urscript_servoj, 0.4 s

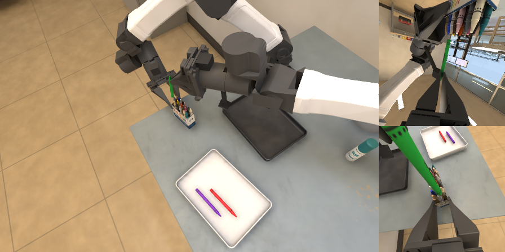R joints -31 47 75 84 50 53, 430 -363 55, 5 73 -69, 100 -7 0, 29. L joints 61 59 41 -2 93 1, 423 -338 175, 53 -84 -15, 85 53 -1, 6. Camera 555 2 604, -18 -44 -88, -82 56 -11
servoj([-0.5417, 0.8144, 1.3157, 1.4619, 0.8674, 0.9298]) # right
rq_move(157) # right
servoj([1.0656, 1.0341, 0.7219, -0.0389, 1.6258, 0.0173]) # left
rq_move(234) # left

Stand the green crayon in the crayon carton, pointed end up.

rq_move(160) # right
servoj([1.0669, 1.0462, 0.7212, -0.0411, 1.6270, -0.0041]) # left
rq_move(245) # left
